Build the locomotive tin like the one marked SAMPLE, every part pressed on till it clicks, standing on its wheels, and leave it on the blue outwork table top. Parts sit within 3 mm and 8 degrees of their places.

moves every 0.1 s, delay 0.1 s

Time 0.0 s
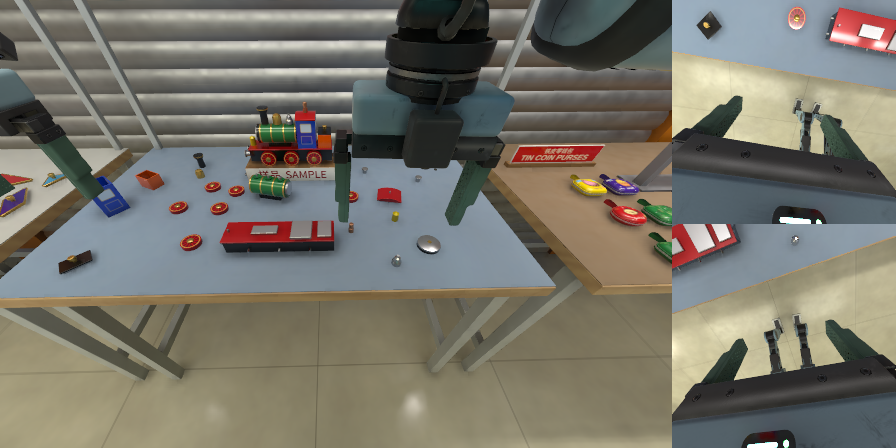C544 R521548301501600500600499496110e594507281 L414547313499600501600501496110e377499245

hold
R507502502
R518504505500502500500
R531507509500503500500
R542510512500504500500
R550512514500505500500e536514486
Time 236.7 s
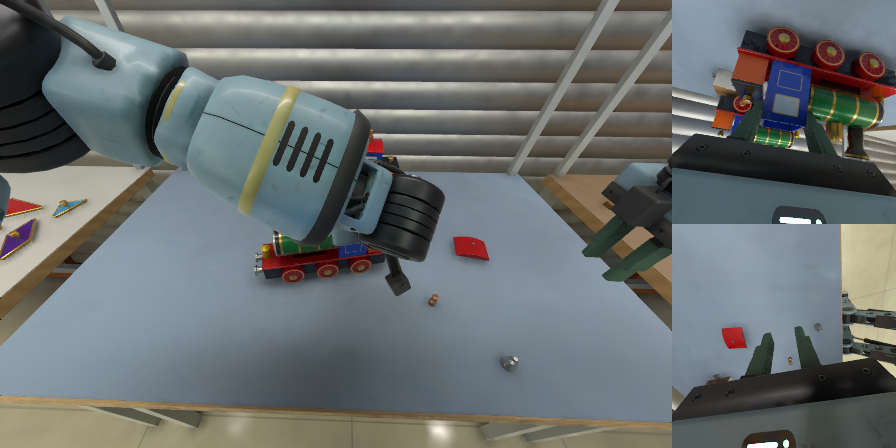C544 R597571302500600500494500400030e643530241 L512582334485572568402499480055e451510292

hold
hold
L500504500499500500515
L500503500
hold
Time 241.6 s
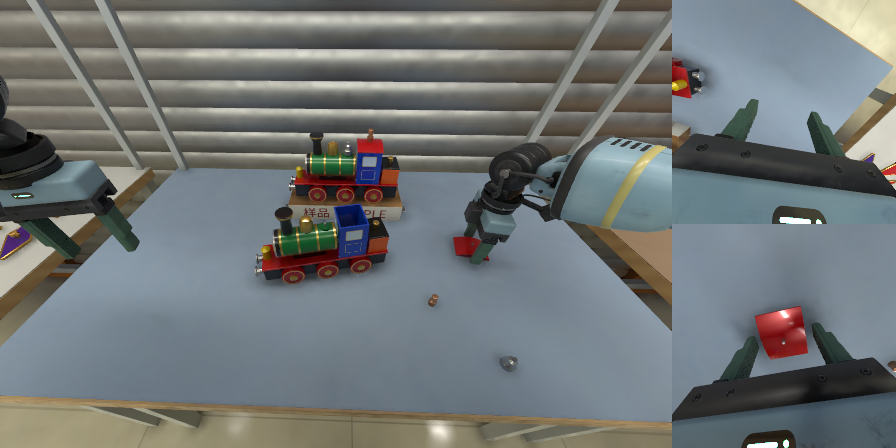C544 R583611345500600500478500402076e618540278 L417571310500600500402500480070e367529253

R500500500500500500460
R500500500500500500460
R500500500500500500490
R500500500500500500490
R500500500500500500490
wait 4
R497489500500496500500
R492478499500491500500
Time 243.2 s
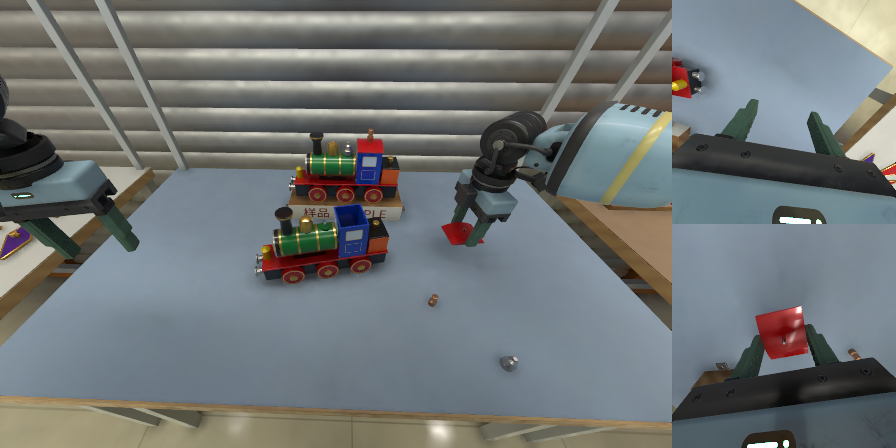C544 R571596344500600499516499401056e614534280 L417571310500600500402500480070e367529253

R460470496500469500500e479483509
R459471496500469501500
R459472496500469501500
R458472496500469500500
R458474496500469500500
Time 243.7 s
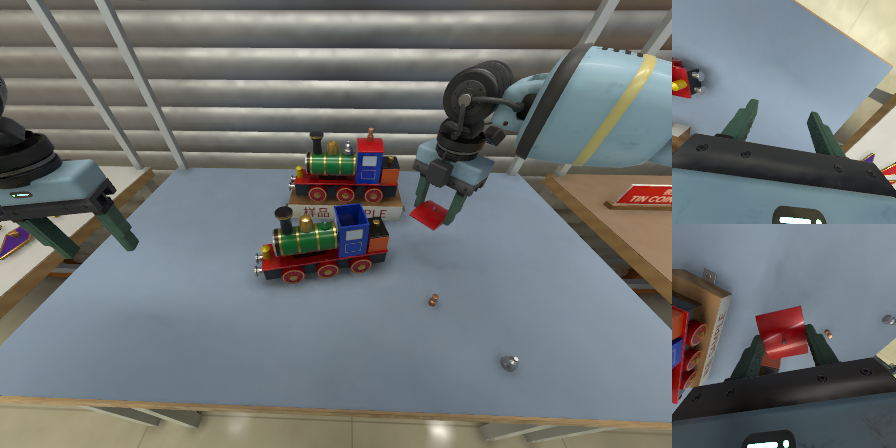C544 R549579341499600500569500427056e603526285 L417570309500600500402500480070e367529253

R456475496500469500500
R455477495500469500500
R454480495500468500500
R454485495500469500500
R458498496500470500500e466499506
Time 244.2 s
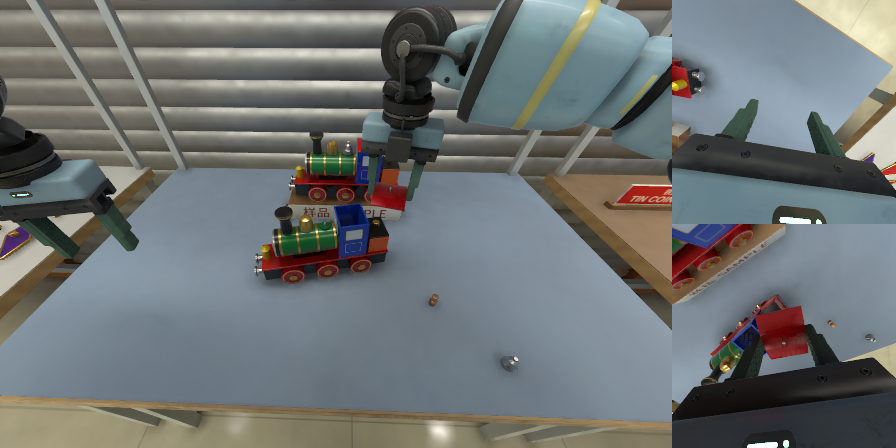C544 R525566338500600499598500479056e585521290 L417570309500600500402500480070e367529253

R466512497500473500500e474505505
R480520498500482500500e487510504
R493522499501492500500e499511503
R499514500501497501500e504506501
hold
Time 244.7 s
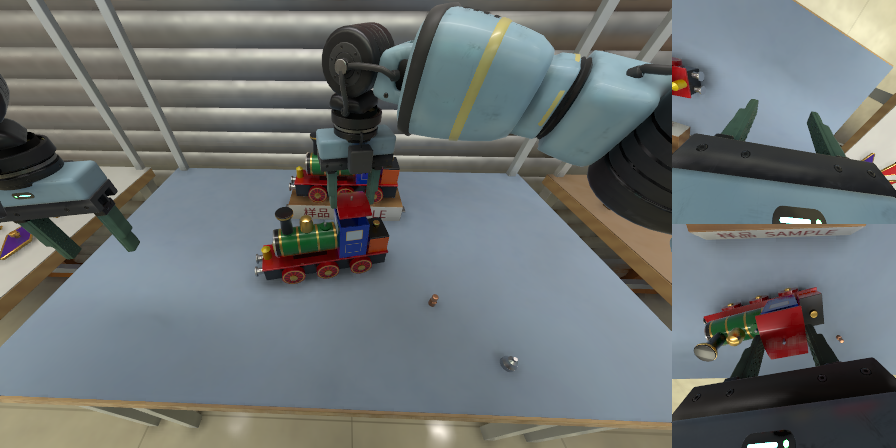C544 R510572336500600500598500518056e574524293 L417571310500600500402500481070e367529253

hold
hold
hold
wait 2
R501501500
R501503500499500499500
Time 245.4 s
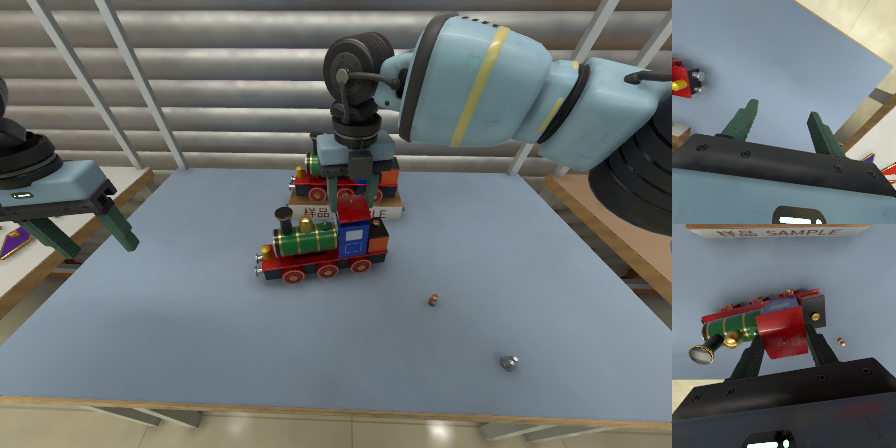C544 R510573336499600500598501519056e574524293 L417571309500600500402500480070e367529253

R500505500
R499504500
R500504500
R500504500
R500504500
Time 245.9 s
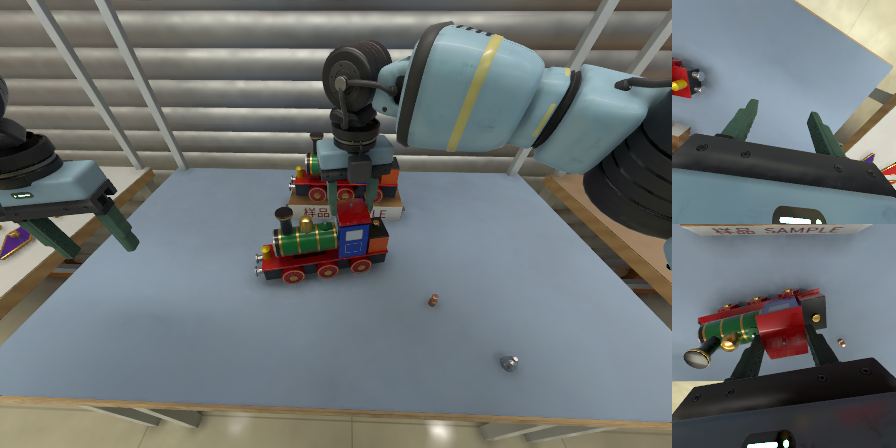C544 R510576336500600499598500519056e574525293 L417571309500600500402500480070e367529253

hold
hold
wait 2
R500502500
R500504500
R500504500
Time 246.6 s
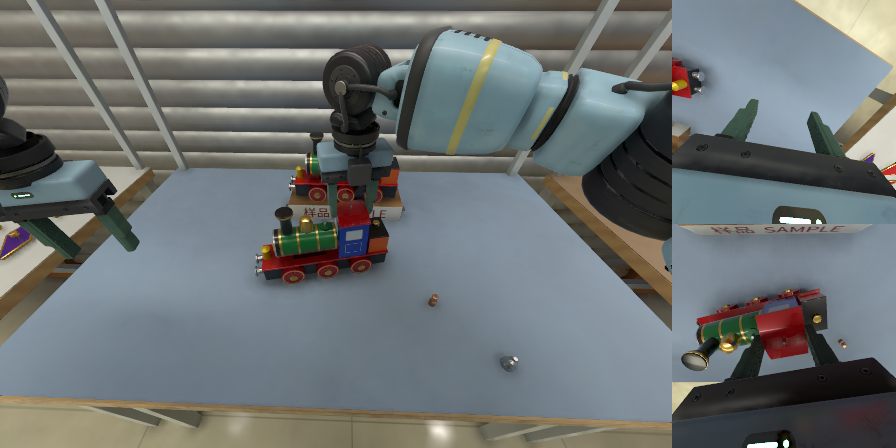C544 R510577336500600499598500519056e574526293 L417571309500600500402500480070e367529253

R500504500
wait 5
R500506500
R500507500
R500509500
R500511500
R501513500
R501515500
R501517500
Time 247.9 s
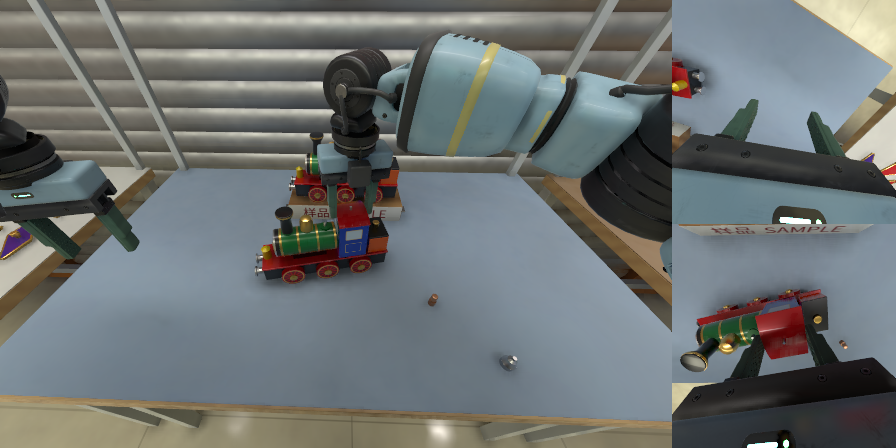C543 R510577337500600500598500519056e574527294 L417571310500600500402500480070e367529254

R501518500
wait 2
R501513500
R501508500
R501502500
R501497500
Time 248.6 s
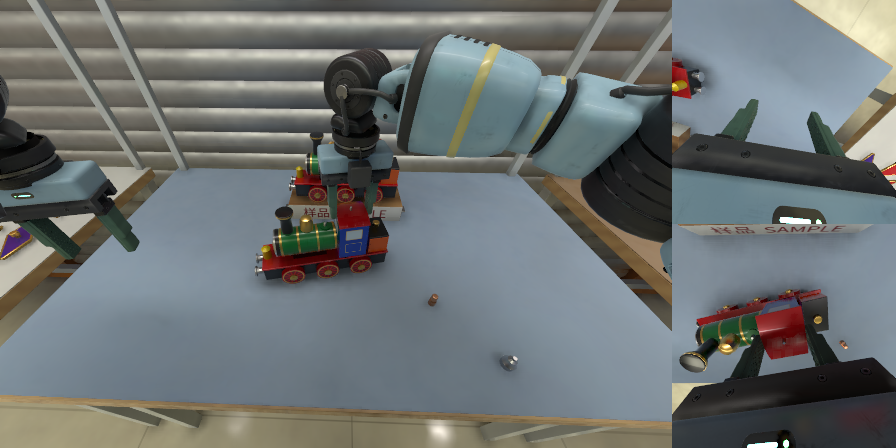C543 R510577337500600500598500519056e574527294 L417571310500600500402500480070e367529254

R501496500
hold
hold
hold
hold
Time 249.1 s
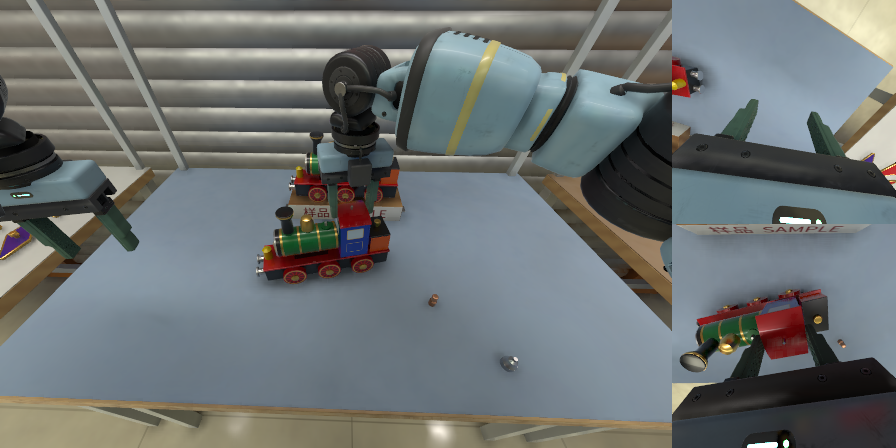C544 R510577336501600499598499519056e574526293 L417571309500600500402500480070e367529253

R499500500500500501511
R499502500
hold
hold
hold
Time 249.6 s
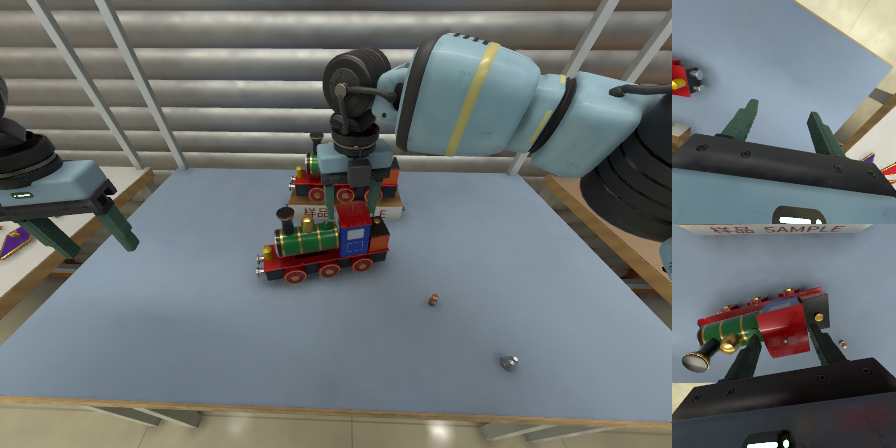C544 R510577337500600499598500519067e574527293 L417571310500600500402500480070e367529253

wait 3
R500488500
R503477498
R514474491500499500500
R527481483
R537499476
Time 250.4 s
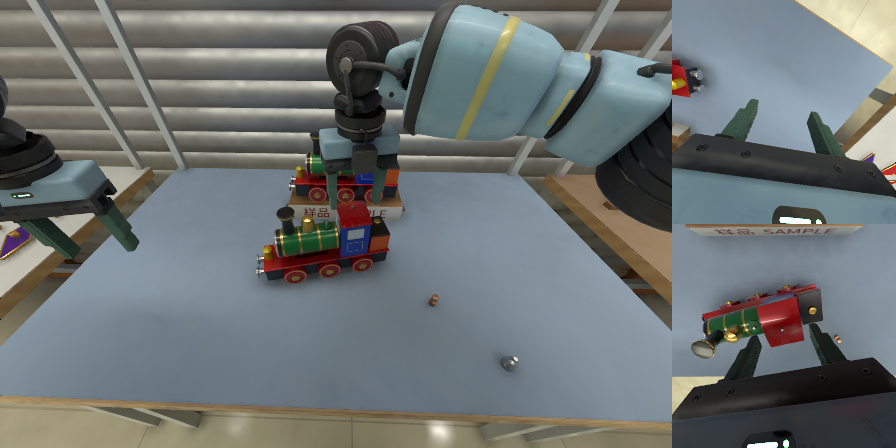C544 R513569335500600499598500520067e577523292 L417571309500600500402500480070e367529253

R542518473500499500500e553505487
R542531473e552511485
R539534474e547515484
R538537474499499500500e543518483
R537539475e541520481
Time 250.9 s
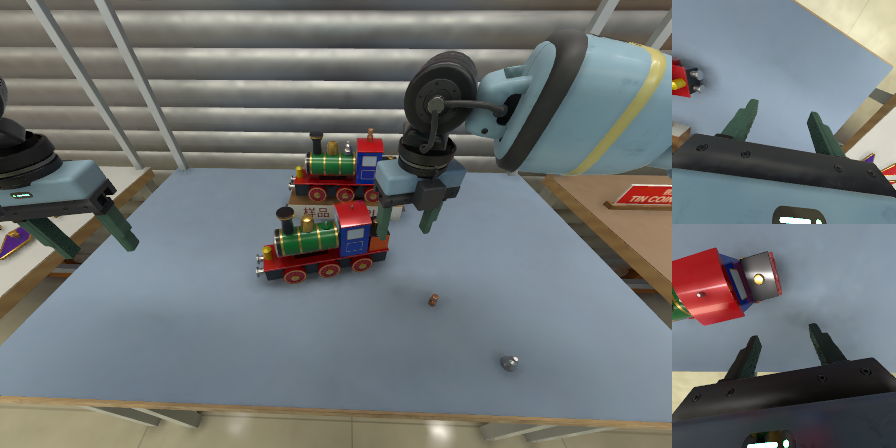C544 R534578321500600500598500521067e603526285 L417571309500600500402500480070e367529253

R534539478e534520482
R529538481e529518483
R518533487500499500500
R507525495
R501514499
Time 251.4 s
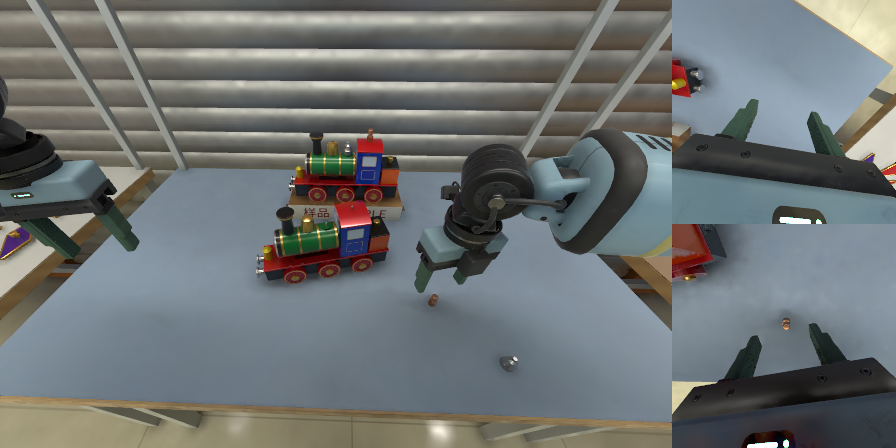C544 R550599311500600500597500522067e620536276 L417571310500600500402500480070e367529253

hold
hold
hold
hold
R500510500500500500481
R501520499
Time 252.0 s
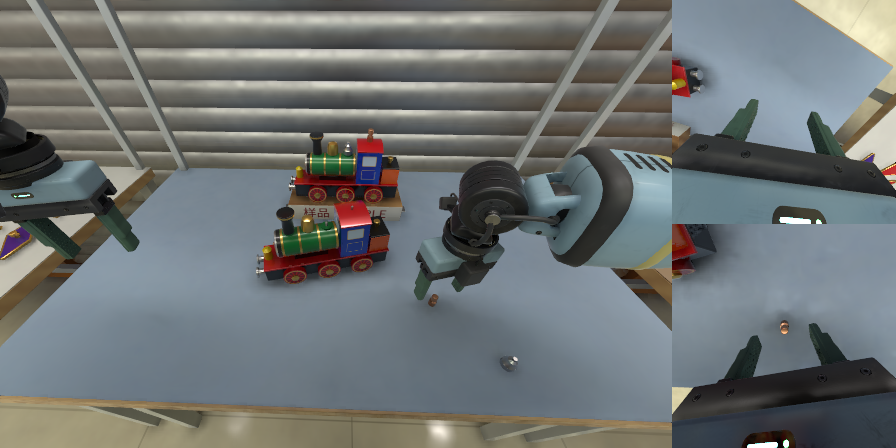C544 R551602310500600500597500523067e620538276 L417571309500600500402500480070e367529253

R501523499
R500520500
R500511500
R500503500
hold
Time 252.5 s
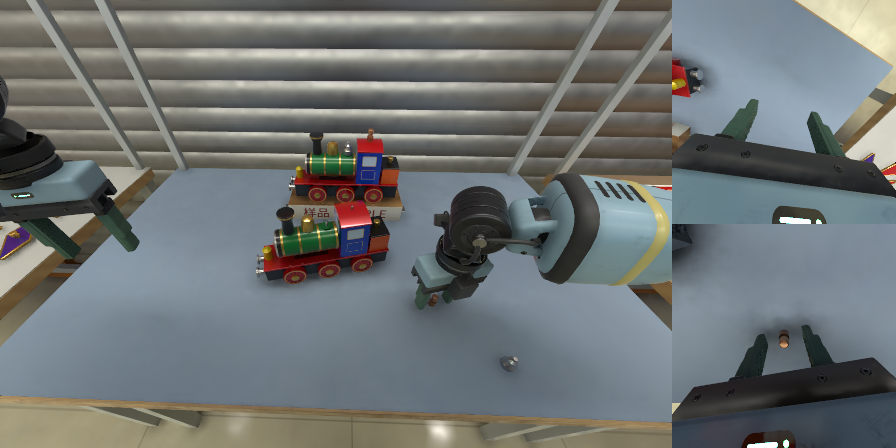C544 R551612310500600500597500522048e620543276 L417571309500600500402500480070e367529253

hold
R500500500500500500460
R500500500500500500460
R500500500500500500460
R500500500500500500473
hold
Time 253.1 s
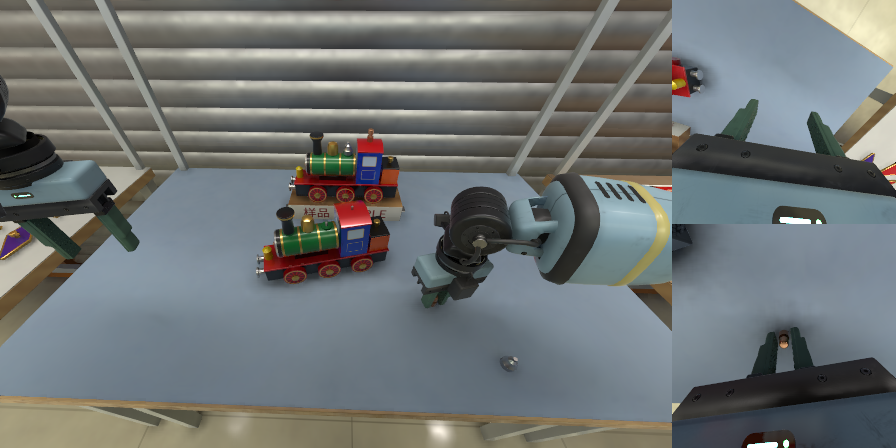C544 R551612310500600500597500522013e620543276 L417571310500600500402500480070e367529253

hold
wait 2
R498489501
R495477503
R487467509e488482508
R479461514e480477513
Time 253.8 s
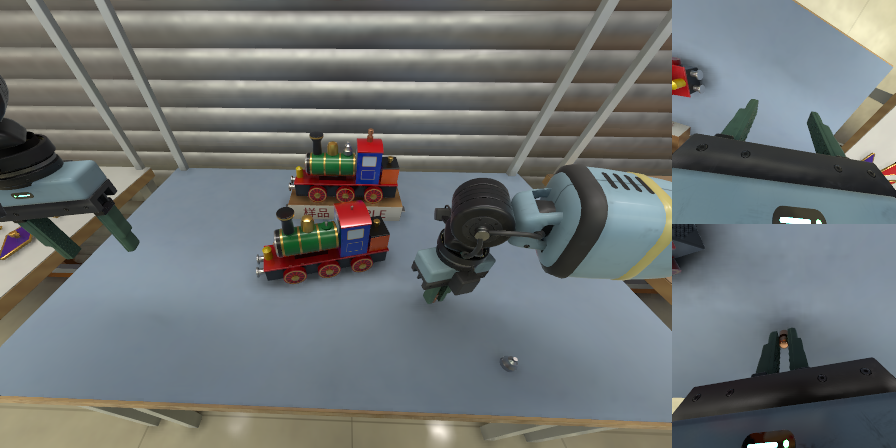C544 R550607311499600500597501522012e619541277 L417571309500600500402500480070e367529253

R474457518
R472456520500501500500
R471458520
R470459521
R469459522
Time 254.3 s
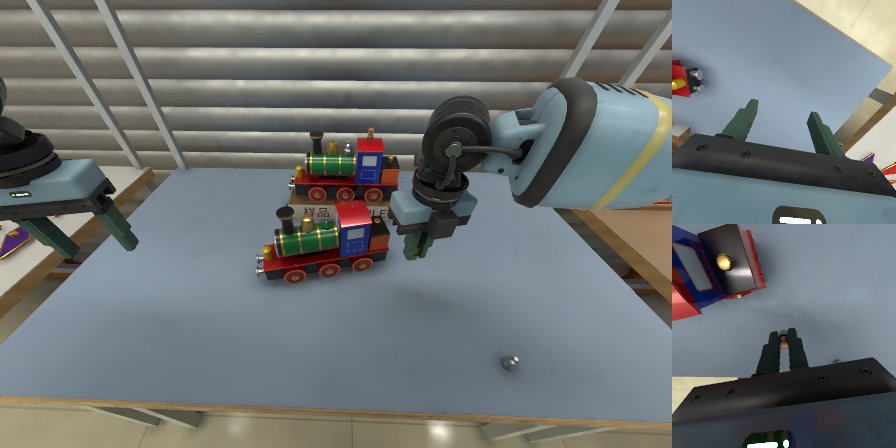C544 R536584320500600500598500522012e605529284 L417570309500600500402500480070e367529253

R468461522e460478510
R467463523
R466469523
R467486522
R472503520
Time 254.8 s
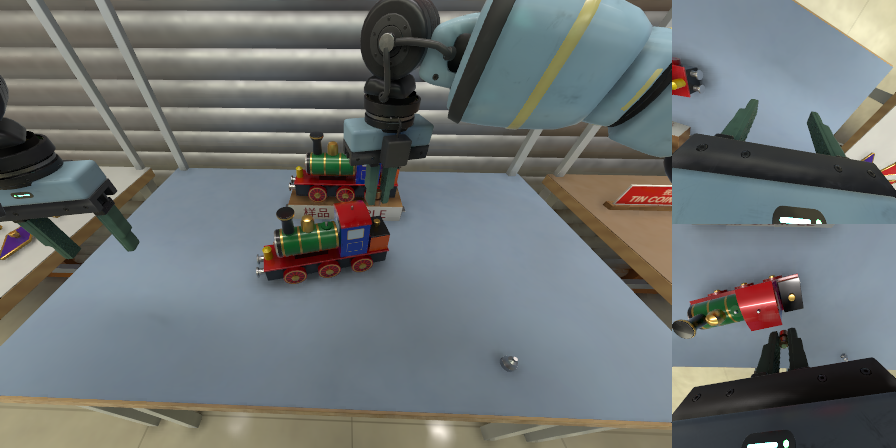C544 R518564332500600499598500522012e582520290 L417571310500600500402500480070e367529253

R485516512
R495519504
R500513500
hold
hold
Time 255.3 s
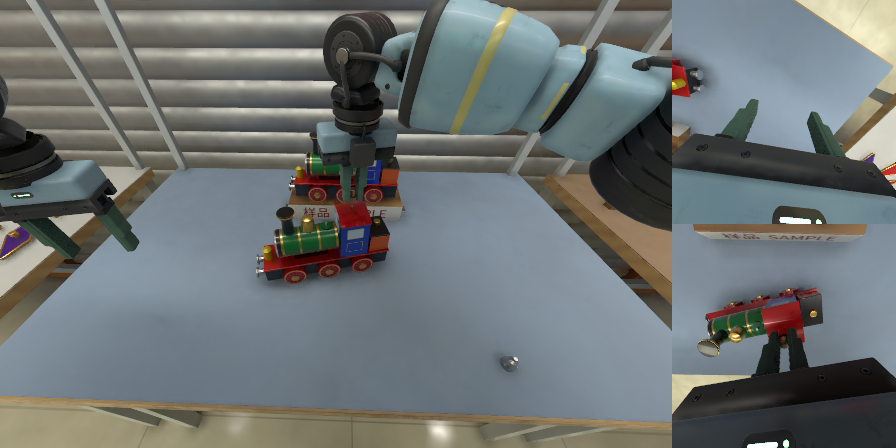C544 R510569337500600500598500522012e573523292 L417571309500600500402500481070e367529253

hold
hold
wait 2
R500502500
R500503499
R500504499
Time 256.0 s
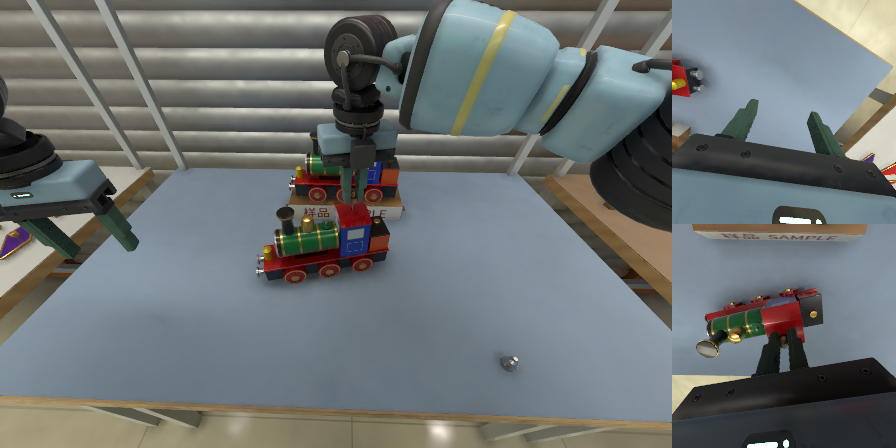C544 R510570337500600500598500522012e573523292 L417571309500600500402500480070e367529253

R500504500
R500505500
R500504500
R500504500
R500504500
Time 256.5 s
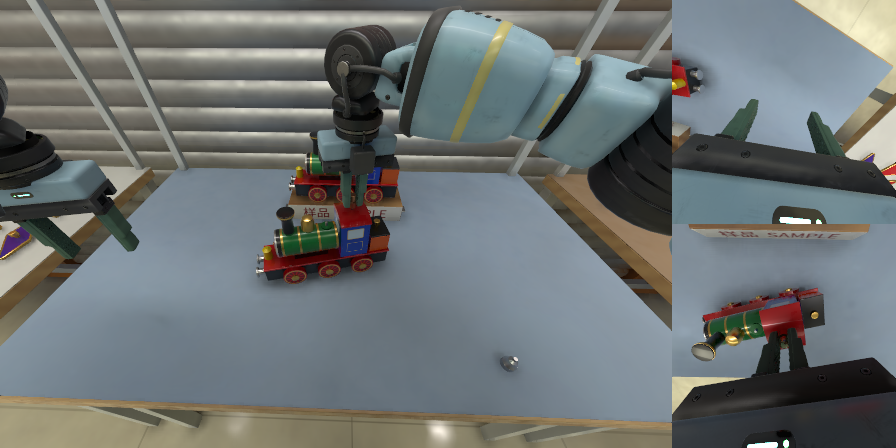C544 R510572337500600500598500522012e574524293 L417571309500600500402500480070e367529253

hold
hold
hold
R500502500
R500504500
R501504500
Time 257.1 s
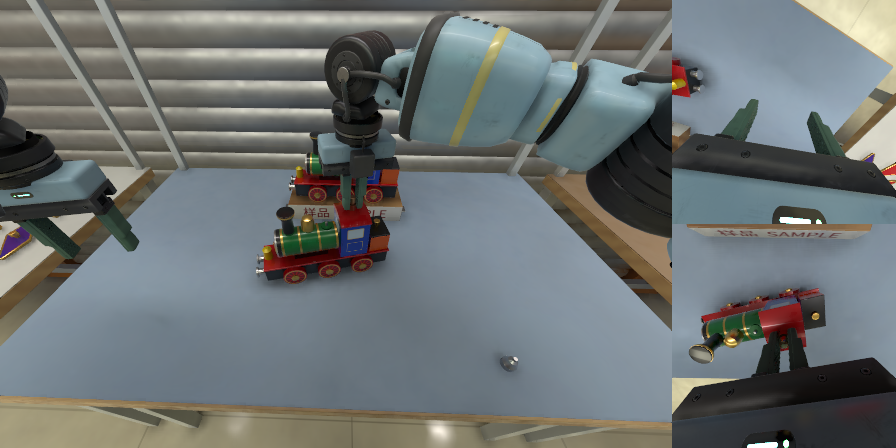C544 R510573337500600500598500522012e574525293 L417571309500600500402500480070e367529253

R500504500
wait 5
R500506500
R500507500
R501509500
R501510500
R500511500
R500512500
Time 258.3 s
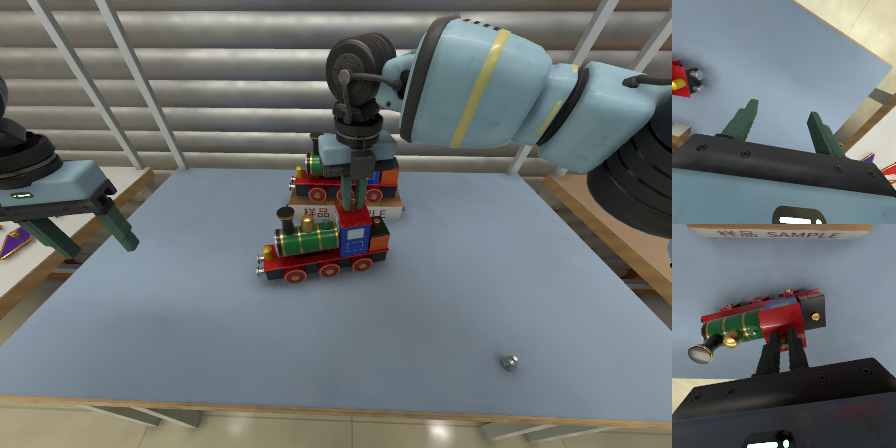C544 R510573337499600500598501522012e574525293 L417571310500600500402500480070e367529254

R500514500
R500515500
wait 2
R500512500
R500508500
R500502500
R500498500
R500497500
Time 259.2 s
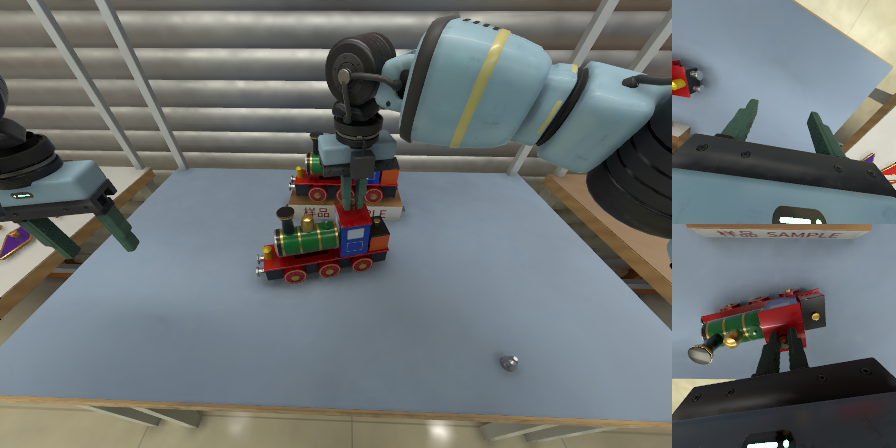C544 R510573337500600500598500522012e574525293 L417571309500600500402500480070e367529253

hold
hold
hold
hold
R500500500500500500516
R500502500
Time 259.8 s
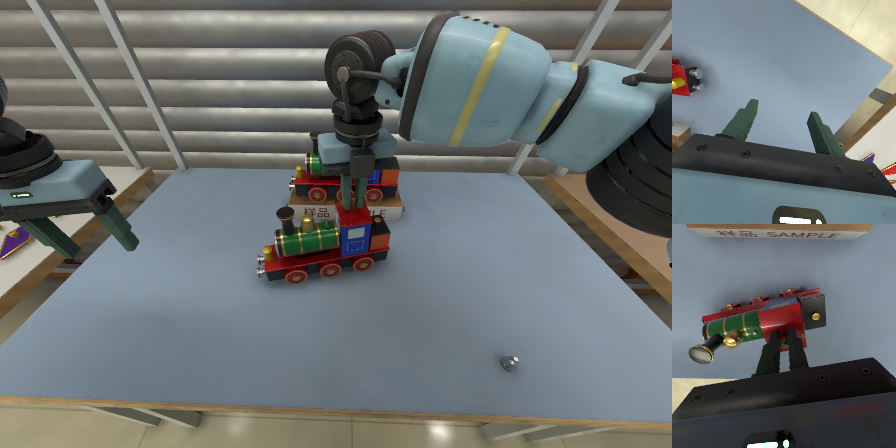C544 R510573337500600500598500522012e574525293 L417571309500600500402500480070e367529253

hold
hold
hold
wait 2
R500489500500500500512
R502479498500501500500
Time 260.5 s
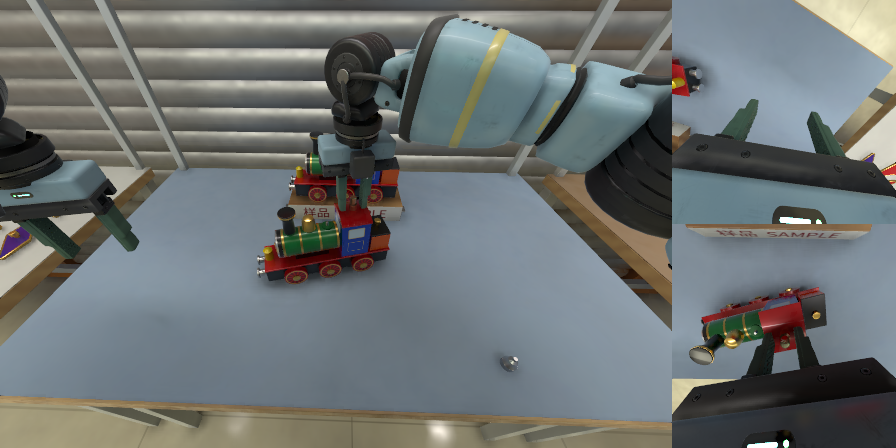C544 R510573337500600500598500522028e574525293 L417571309500600500402500480070e367529253

R510478491500502500500
R521485482500502500500e529488492
R532497474500503501500e543493490
R538508468499504501500e551500487
R540516466499505500500
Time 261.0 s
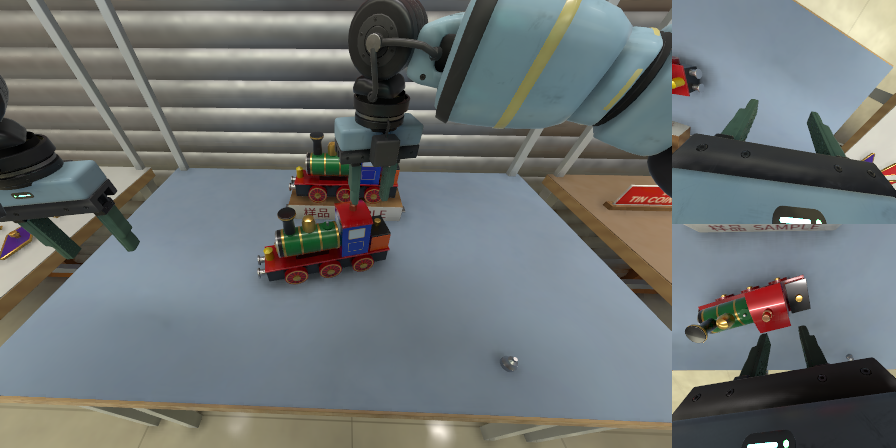C544 R519566330499600500598500518040e585520289 L417571310500600500402500480070e367529253

R540518466500505500500
R539520466499504500500
R539521466499504500500
R539522467499504500500
R539522467499504500500e539511472
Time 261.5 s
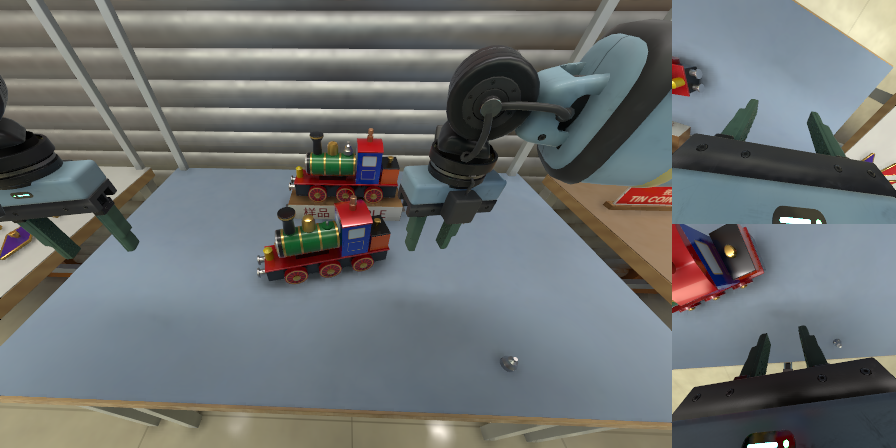C544 R541575312499600500599501510040e612525279 L417571309500600500402500480070e367529253

R537522467499504500500e537510469
R537523467500505499500
R537525468499505499500
R537525469499504500500
R535526471499504500500
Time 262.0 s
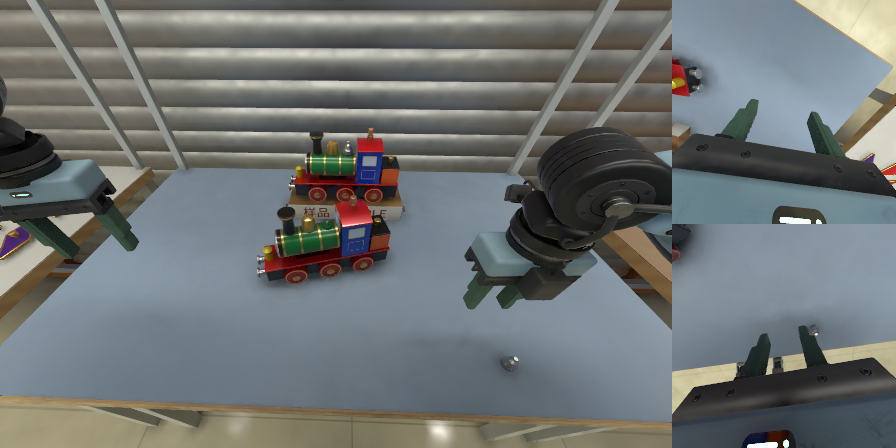C544 R562588294500600500600500501040e633532261 L417570309500600500402500480070e367529253

R530526475500503500500
R518525484500502500500
R507521493e504505492
R501511499
hold
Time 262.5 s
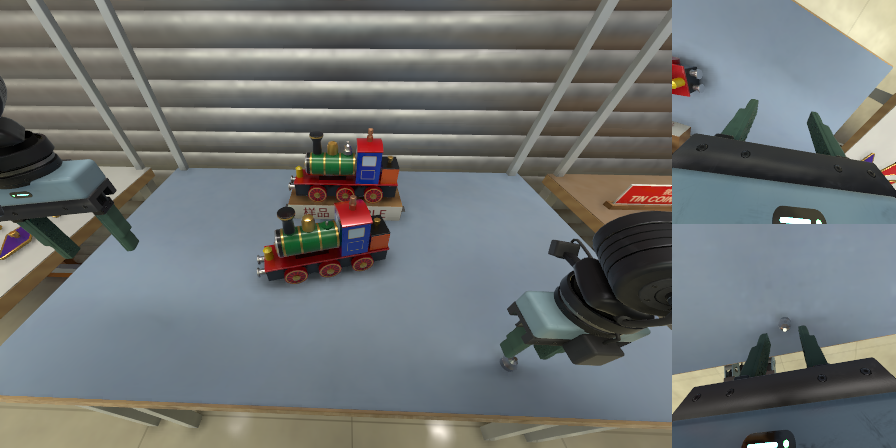C544 R575601284499600500600501496040e643540246 L417570309500600500402500480070e367529253

R500500500
hold
hold
R500510499
R500521498
R500524498
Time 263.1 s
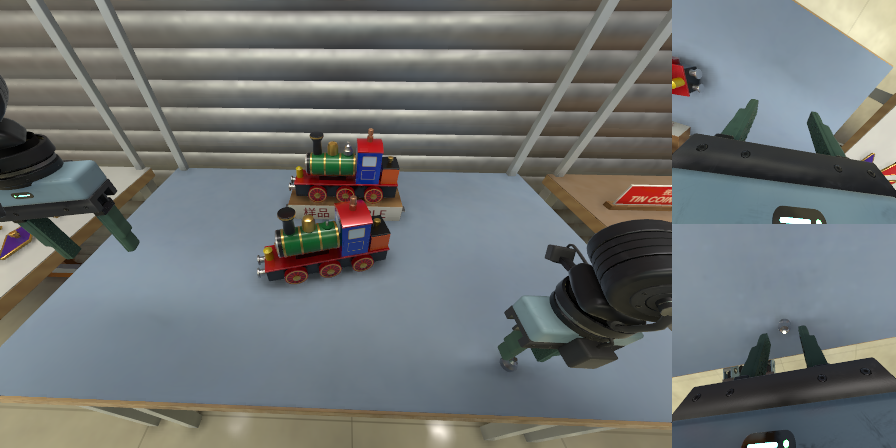C544 R575604284499600500600501497040e643541246 L417571310500600500402500480070e367529253

R500520499
R500512500
hold
hold
hold
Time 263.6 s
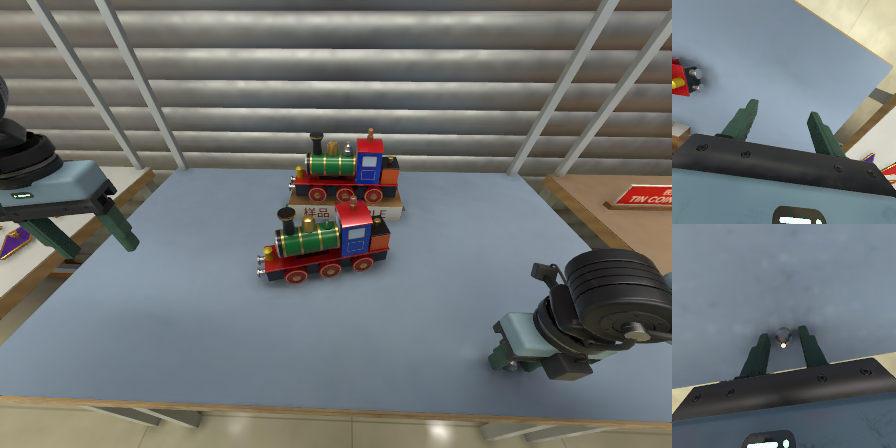C544 R575612283499600500600501497040e643544247 L417571310500600500402500480070e367529253

R500500500500500500460
hold
hold
hold
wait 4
R499488501500502500500
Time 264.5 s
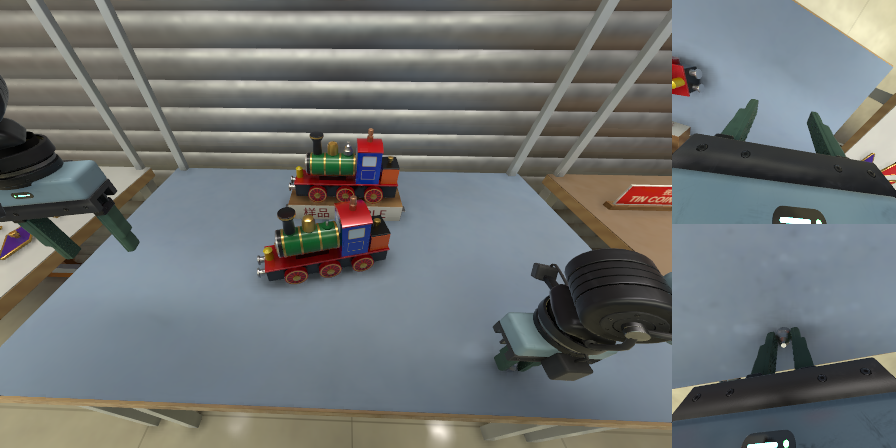C544 R575612283499600500600501496020e643544247 L417571310500600500402500480070e367529253

R496475503500505500500
R487464509500511500500
R478460515499516500500e485479527 Le500500500
R470460522499519500500e477475535
R465463525500519500500e471476538
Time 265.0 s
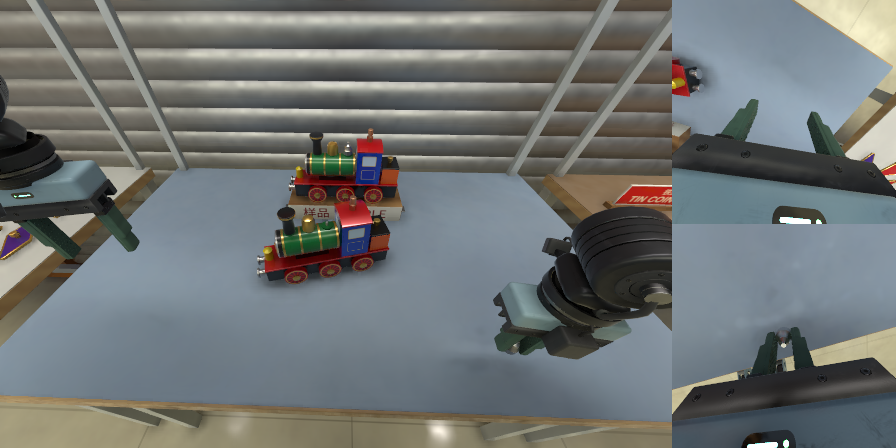C544 R571600286499600500599501485020e639538253 L417571310500600500402500480070e367529253

R462467527500519500500e467478538
R460470528500519500500e464479536
R459472529500519500500e462480533
R458473529501520500500e459481530
R457475530501520500500e457482527
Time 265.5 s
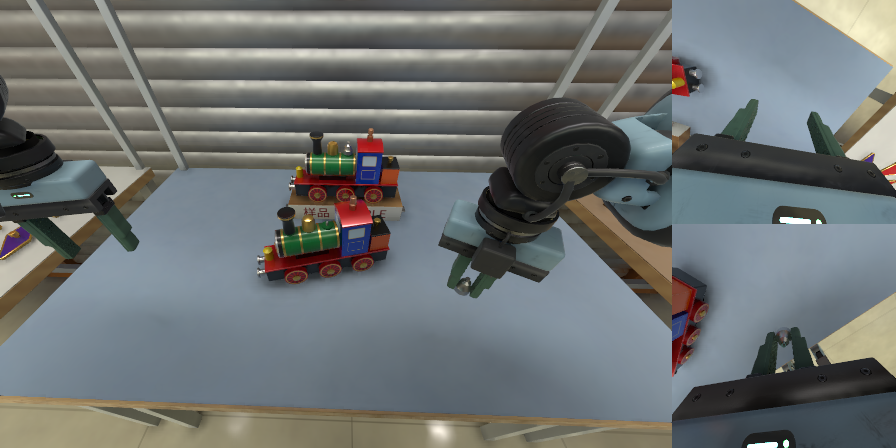C544 R549580301500600499585500447020e621526273 L417571309500600500402500480070e367529253

R457478530500519500500e454483524
R456480531500519501500e453485521
R456483531501519501500
R455485532501519500500
R454488532501519500500
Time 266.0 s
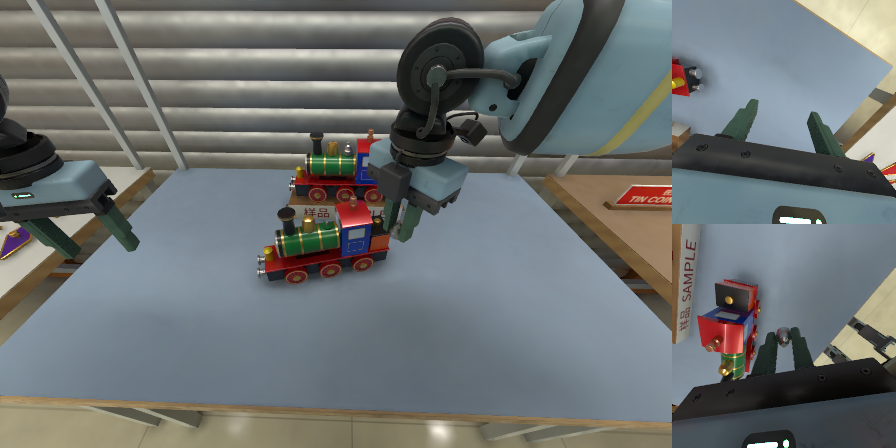C544 R524568317500600499560500420020e595518285 L417571310500600500402500480070e367529253

R454495533501519500500
R456503532501519500500
R468517524501516500500
R480527515501512500500
R492529507501507501500
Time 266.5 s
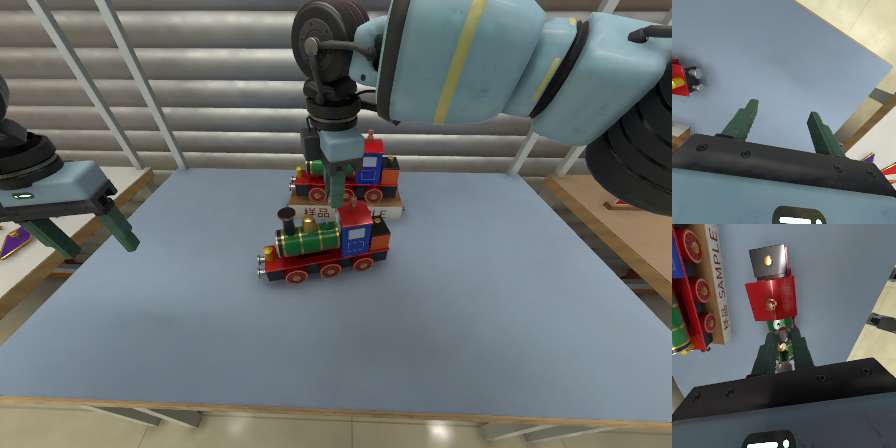C544 R501568333500600499529499404020e566519291 L417571310500600500402500480070e367529253

R499524502e500507503
R501514501500500500500e501503501
R500504500
hold
R501500500
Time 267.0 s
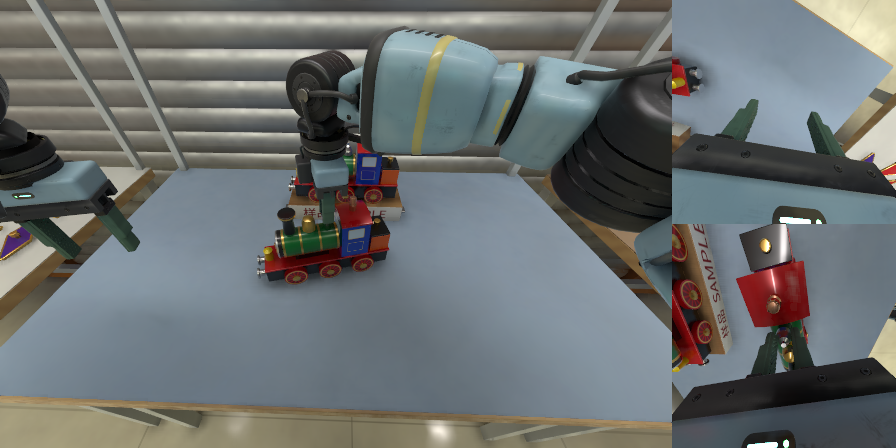C544 R498578335500600500523500403020e564523293 L417571310500600500402500480070e367529253

hold
hold
hold
R500502500
R501503499
R501504499
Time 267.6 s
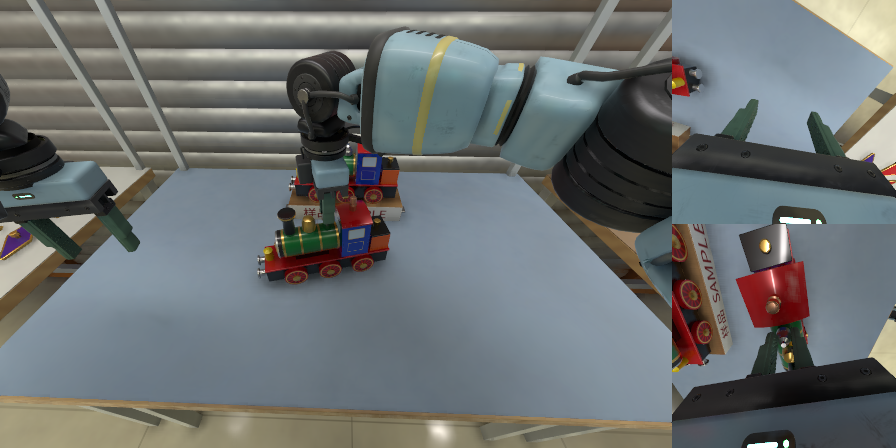C544 R499578335500600500523500403020e564523293 L417571310500600500402500480070e367529253

R501504500
R500505500
R500504500
R500504499
R500505500
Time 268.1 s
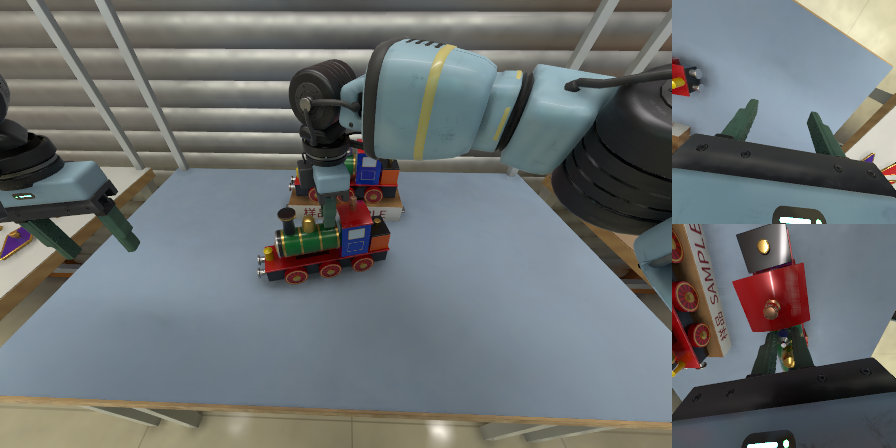C544 R499580335500600500523500403020e565524293 L417571310500600500402500480070e367529253

R500506500
hold
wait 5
R500502500
R499500500
R499499500
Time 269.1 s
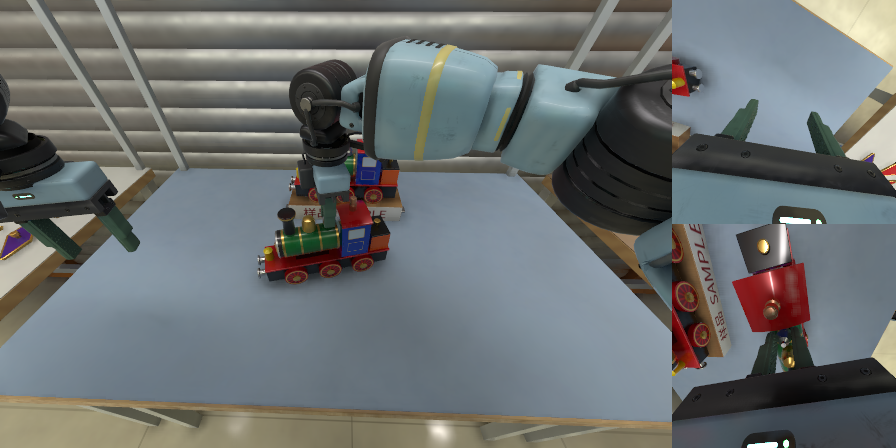C544 R499580335500600500523500403020e565524293 L417571310500600500402500480070e367529253

R499499499
R499501499
R500503500
R500504500
R500504500
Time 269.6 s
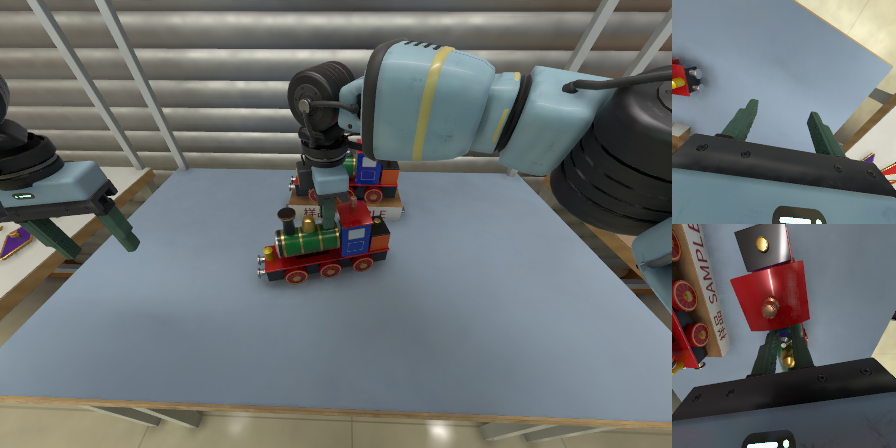C544 R499581334500600500523500403020e565524293 L417571310500600500402500480070e367529253

R500503500
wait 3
R500502500
R500504500
R500506500
R500508500500500500500
